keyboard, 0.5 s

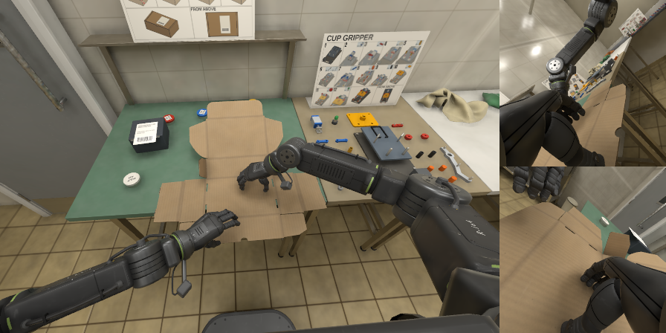R 14 572 378, -1 100 1, -99 -1 14, 62, tips 12 2 104, 17 76 105, 3 77 105, -10 77 102, -23 77 91. L -60 535 212, 38 87 32, -66 49 -56, 61, tips 12 -3 105, 18 -77 105, 3 -76 105, -10 -77 102, -22 -75 92. Base. Camera 1437, 0 77 63, 100 0 0

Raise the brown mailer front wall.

R> x15 thumb 1 1 0 L> d22 f73 s54 i8 e2 l10
